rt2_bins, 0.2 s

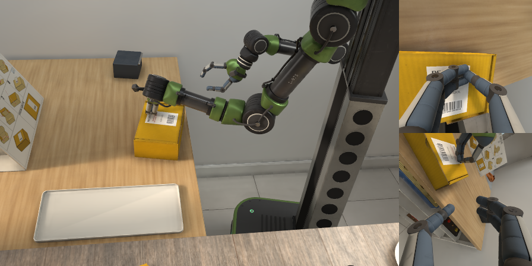R 418 -93 163, 89 13 -44, 46 -28 84, 40, tips 0 -29 145, 12 28 147, -12 28 147. L 609 39 95, 20 -28 -94, -2 -96 28, 0, tips 0 5 145, 12 -3 146, -12 0 144. Base. Camera 325 1341 1096, 6 -77 -64, -99 -12 5

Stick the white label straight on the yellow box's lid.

0 128 128 128 128 128 128 174 128 128 128 128 128 128 128 128 128 134 128 128 128 128 128 255 128 128 128 128 128 128 128 128 128 128 128 128
